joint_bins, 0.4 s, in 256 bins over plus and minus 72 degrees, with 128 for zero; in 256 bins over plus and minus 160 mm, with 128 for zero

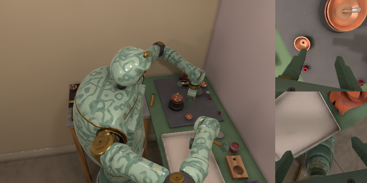R joints 119 33 -107 115 -101 94 -131, 395 -116 263, 0 0 -100, 0 -100 0, 110. L joints 53 74 -60 117 109 -104 63, 377 369 114, 0 0 -100, 17 98 0, 54. Torso joints 392. Base. Camera 247 -686 1168, -14 71 -69, 98 19 0

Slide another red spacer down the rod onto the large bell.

128 128 128 128 128 128 128 255 131 98 126 98 118 124 126 70 128 128 128 128
